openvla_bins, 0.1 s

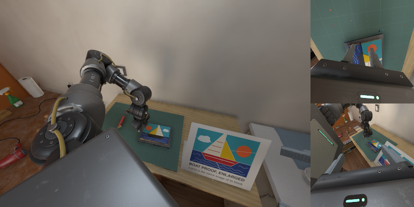R 240 133 202, -69 -10 72, 66 -50 56, 110. L -87 153 723, -3 59 81, 61 -63 48, 41. Base. Camera 1633, 0 -74 -67

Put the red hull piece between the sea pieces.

128 128 128 128 128 128 255 114 121 134 133 140 146 95 128 128 128
